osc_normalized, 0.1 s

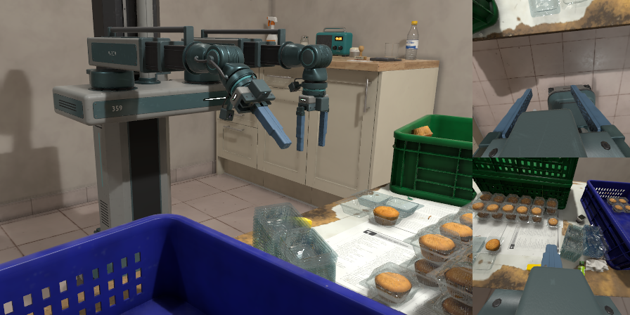R 769 -154 208, 79 0 -62, 0 -100 1, 0. L 566 170 117, 0 0 -100, 0 -100 0, 80. Camera 1356 -768 404, -74 62 -26, 64 77 1

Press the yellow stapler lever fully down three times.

[-0.001, -0.006, -0.068, 0.000, 0.000, 0.000, 1.00, -0.002, 0.001, -0.059, 0.000, 0.000, 0.000, -1.00]
